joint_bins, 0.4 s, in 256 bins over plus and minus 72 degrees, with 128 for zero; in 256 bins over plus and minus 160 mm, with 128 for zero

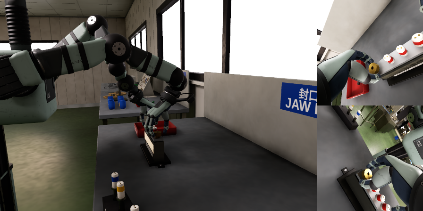R joints 110 -11 7 51 -44 -96 -138, 498 -83 978, 1 1 -100, -96 -28 -1, 39, tips 13 13 104, 20 65 105, 5 65 105, -9 34 56. L joints 134 -3 37 114 46 9 30, 497 85 974, -1 2 -100, -97 -25 1, 39, tips 13 -13 104, 19 -65 105, 5 -65 106, -8 -34 55. Torso joints 771. Base. Camera 320 -897 1231, 21 96 -18, 97 -22 -3

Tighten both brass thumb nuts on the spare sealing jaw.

128 119 116 125 111 127 118 123 128 128 128 128 128 128 128 128 128 128 128 128 125 118 131 117 143 110 153 125 128 128 128 128 128 128 128 128 128 128 128 128 128 128 128 128
